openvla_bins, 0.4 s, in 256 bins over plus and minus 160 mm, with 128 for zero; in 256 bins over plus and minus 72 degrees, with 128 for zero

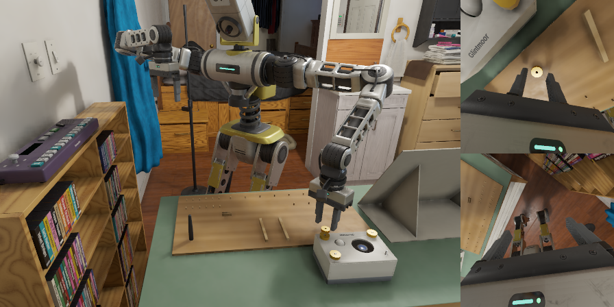R -234 -211 1091, 1 92 40, -78 -25 58, 110. L 277 198 861, 1 92 40, -67 -29 68, 38. Base. Camera 569, 0 -92 -40

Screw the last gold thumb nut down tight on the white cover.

128 128 128 128 128 128 255 128 139 133 128 128 128 89 128 128 128
